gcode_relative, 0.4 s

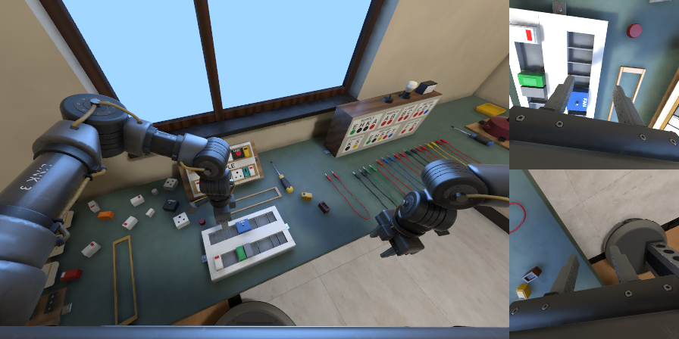R 342 -387 121, 0 0 -100, -99 -11 0, 50. L 440 108 100, 0 2 -100, 97 26 0, 60. Base. Head 0 48. Camera 129 -2 702, 67 0 -74, 0 -100 0

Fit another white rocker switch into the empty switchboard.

T2 G91 G1 X8.0 Y123.6 Z0.4 A-0.3 B-0.1 C-12.0 S59.8
